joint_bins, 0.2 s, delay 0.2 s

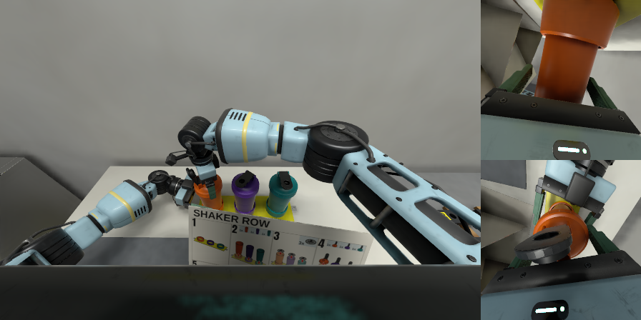R joints 94 -7 -95 69 -92 85 -38, 430 111 167, -1 0 -100, 91 41 -1, 95. L joints 46 36 -55 74 -45 70 80, 426 101 97, -18 -97 -17, 98 -18 1, 104. Torso joints 513. Base. Camera 97 -1 617, 71 0 -71, 0 -100 0

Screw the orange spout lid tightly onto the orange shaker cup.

127 128 129 127 127 129 212 180 128 128 128 128 128 128 128 242 128 128 128 128
